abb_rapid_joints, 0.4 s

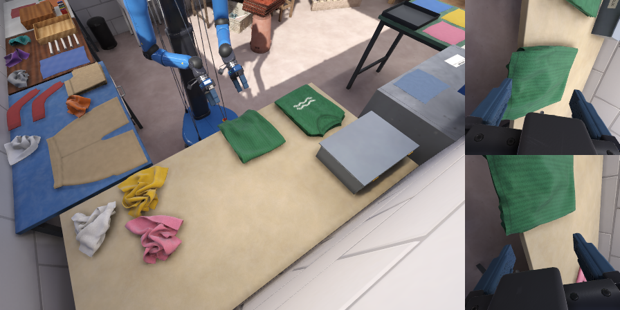R joints -28 -15 114 -24 -57 -57, 475 -96 953, 74 0 -67, 67 0 74, 90. L joints -28 -16 114 -24 -57 124, 474 94 952, 74 0 -67, 67 0 74, 90. Torso joints 786. Base. Camera 1277 -443 1792, -46 24 -85, 55 84 -6
T_ROB_R: MoveAbsJ [-27.6,-15.4,114.2,-24.4,-56.8,-56.9], vmax, fine, tool0;
T_ROB_R: g_MoveTo 89.9;
T_ROB_L: MoveAbsJ [-27.9,-15.6,114.2,-24.4,-56.6,123.7], vmax, fine, tool0;
T_ROB_L: g_MoveTo 89.6;
Set_torso [785.7];
Set_base [0.0,0.0,0.0];

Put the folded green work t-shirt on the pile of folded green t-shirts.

T_ROB_R: MoveAbsJ [-27.6,-15.4,115.4,-24.1,-57.9,-57.5], vmax, fine, tool0;
T_ROB_L: MoveAbsJ [-27.9,-15.6,115.5,-24.1,-57.8,123.1], vmax, fine, tool0;
Set_torso [743.4];
